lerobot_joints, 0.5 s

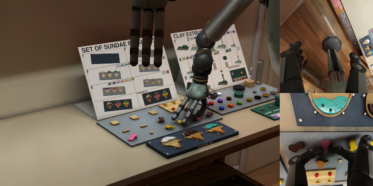R joints 31 94 -86 98 -32 1 48, 260 -579 21, 6 7 -100, 71 70 9, 8, tips 0 -15 129, 23 95 136, 0 11 131, -23 100 132. L joints 153 32 -127 114 -72 47 -108, 449 185 507, 0 0 -100, 0 -100 0, 126, tips 0 76 145, 23 -74 147, 0 -74 147, -23 -74 147. Torso joints 811. Base. Camera 434 1120 765, 3 -93 -36, -100 -4 4
{"right_j1.pos": 31.3, "right_j2.pos": 94.0, "right_j3.pos": -85.7, "right_j4.pos": 97.5, "right_j5.pos": -32.2, "right_j6.pos": 1.0, "right_j7.pos": 47.9, "right_grip.pos": 6, "right_thumb_x.pos": 0.0, "right_thumb_y.pos": -15.2, "right_thumb_z.pos": 128.6, "right_index_x.pos": 23.0, "right_index_y.pos": 95.1, "right_index_z.pos": 135.5, "right_middle_x.pos": 0.0, "right_middle_y.pos": 10.6, "right_middle_z.pos": 130.5, "right_ring_x.pos": -23.0, "right_ring_y.pos": 99.7, "right_ring_z.pos": 131.8, "left_j1.pos": 152.6, "left_j2.pos": 31.7, "left_j3.pos": -126.9, "left_j4.pos": 113.7, "left_j5.pos": -71.7, "left_j6.pos": 46.9, "left_j7.pos": -107.6, "left_grip.pos": 100, "left_thumb_x.pos": 0.0, "left_thumb_y.pos": 75.7, "left_thumb_z.pos": 144.9, "left_index_x.pos": 23.0, "left_index_y.pos": -74.0, "left_index_z.pos": 146.6, "left_middle_x.pos": 0.0, "left_middle_y.pos": -74.0, "left_middle_z.pos": 146.6, "left_ring_x.pos": -23.0, "left_ring_y.pos": -74.0, "left_ring_z.pos": 146.6, "t1.pos": 811.2, "forward.pos": 0.0, "left.pos": 0.0, "turn_left.pos": 0.0}

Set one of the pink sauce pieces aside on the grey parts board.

{"right_j1.pos": 32.1, "right_j2.pos": 97.1, "right_j3.pos": -84.1, "right_j4.pos": 100.7, "right_j5.pos": -34.4, "right_j6.pos": 1.3, "right_j7.pos": 48.4, "right_grip.pos": 4, "right_thumb_x.pos": 0.0, "right_thumb_y.pos": -14.1, "right_thumb_z.pos": 128.1, "right_index_x.pos": 23.0, "right_index_y.pos": 99.4, "right_index_z.pos": 131.2, "right_middle_x.pos": 0.0, "right_middle_y.pos": 9.2, "right_middle_z.pos": 130.0, "right_ring_x.pos": -23.0, "right_ring_y.pos": 100.1, "right_ring_z.pos": 131.6, "left_j1.pos": 152.5, "left_j2.pos": 31.7, "left_j3.pos": -126.9, "left_j4.pos": 113.7, "left_j5.pos": -71.7, "left_j6.pos": 46.9, "left_j7.pos": -107.6, "left_grip.pos": 100, "left_thumb_x.pos": 0.0, "left_thumb_y.pos": 75.7, "left_thumb_z.pos": 144.9, "left_index_x.pos": 23.0, "left_index_y.pos": -74.0, "left_index_z.pos": 146.6, "left_middle_x.pos": 0.0, "left_middle_y.pos": -74.0, "left_middle_z.pos": 146.6, "left_ring_x.pos": -23.0, "left_ring_y.pos": -74.0, "left_ring_z.pos": 146.6, "t1.pos": 811.2, "forward.pos": 0.0, "left.pos": 0.0, "turn_left.pos": 0.0}
